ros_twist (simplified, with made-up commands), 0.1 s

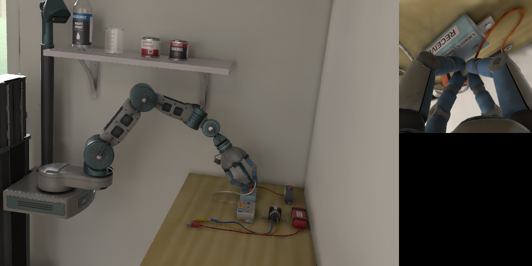R 800 93 57, 66 -9 -74, 75 10 66, 14, tips 0 -18 158, 14 0 157, 0 15 159, -13 0 159. Base. Camera 801 -1598 678, -12 96 -25, 99 15 9

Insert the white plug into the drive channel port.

twist: {linear: {x: 0.000, y: 0.000, z: 0.000}, angular: {x: 0.00, y: 0.00, z: 0.00}}
gripper: {position: 0.000}
thumb: {thumb_x: 0.000, thumb_y: 0.000, thumb_z: 0.000}
index: {index_x: 0.000, index_y: 0.000, index_z: 0.000}
middle: {middle_x: 0.000, middle_y: -0.014, middle_z: -0.001}
ring: {ring_x: 0.000, ring_y: 0.000, ring_z: 0.000}
cmd_vel: {linear: {x: 0.000, y: 0.000}, angular: {z: 0.00}}
